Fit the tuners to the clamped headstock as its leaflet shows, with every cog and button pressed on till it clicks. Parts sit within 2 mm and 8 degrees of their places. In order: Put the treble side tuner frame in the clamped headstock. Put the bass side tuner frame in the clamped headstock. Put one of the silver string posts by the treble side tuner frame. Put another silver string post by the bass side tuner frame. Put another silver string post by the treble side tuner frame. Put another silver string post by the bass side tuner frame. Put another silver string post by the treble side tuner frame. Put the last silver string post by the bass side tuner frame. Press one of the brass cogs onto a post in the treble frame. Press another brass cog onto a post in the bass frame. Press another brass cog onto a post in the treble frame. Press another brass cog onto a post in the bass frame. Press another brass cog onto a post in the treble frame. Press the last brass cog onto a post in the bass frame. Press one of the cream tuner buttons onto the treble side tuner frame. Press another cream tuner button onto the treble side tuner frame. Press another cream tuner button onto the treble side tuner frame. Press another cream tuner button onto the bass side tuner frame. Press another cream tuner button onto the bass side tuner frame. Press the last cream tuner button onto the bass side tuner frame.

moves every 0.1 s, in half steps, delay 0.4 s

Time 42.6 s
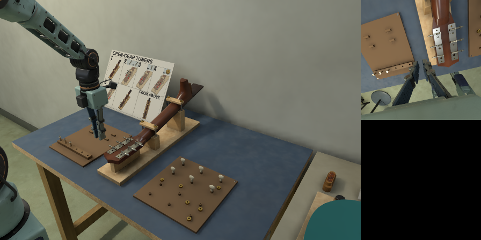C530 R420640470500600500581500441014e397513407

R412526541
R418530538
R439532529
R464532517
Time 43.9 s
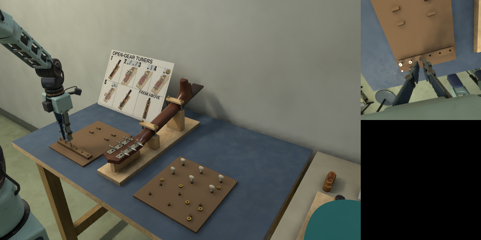C530 R383653487500600500581500441014e379526421

R502520501
R500522500
R500518500
R500510500
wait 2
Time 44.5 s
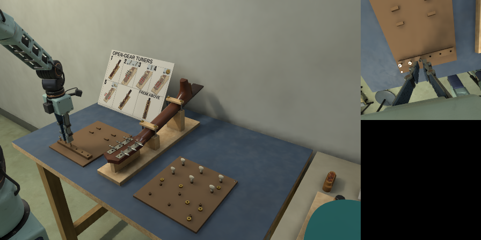C530 R383656487500600500581500441014e379527422

R500500500500500500486
hold
hold
hold
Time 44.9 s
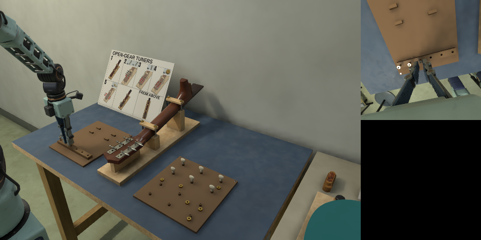C530 R383658487500600500581500442014e379528423

hold
hold
hold
hold
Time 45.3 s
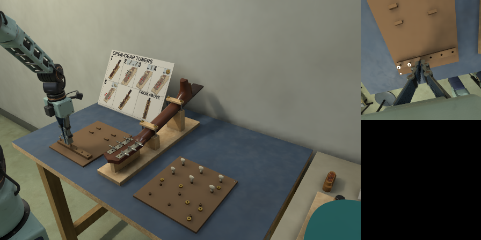C530 R383658487500600500581500442003e379528423

R500478500
R501456498
R513442493
R527444487
R553448478
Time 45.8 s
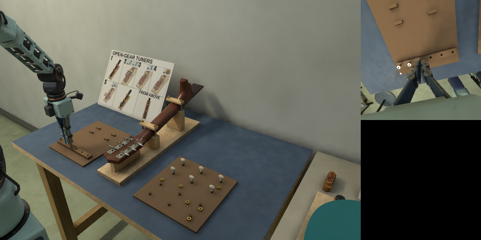C530 R383658487500600500581500442002e379528423

R576452468
R589458461
R592466459
R594472460e530480473
